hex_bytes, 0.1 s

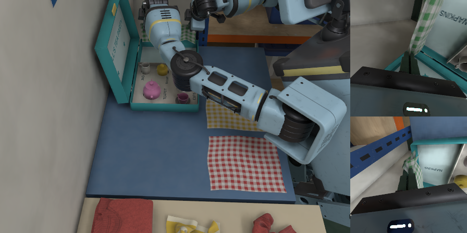R 64 806 1195, -19 82 55, -2 55 -83, 2. L -113 803 1200, -24 79 57, -4 58 -82, 2. Base. Camera 948, 0 75 66, 100 0 0

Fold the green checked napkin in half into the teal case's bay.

8007E981B81A7F2802FFF7F97EB82081B7F9800FE8800800800
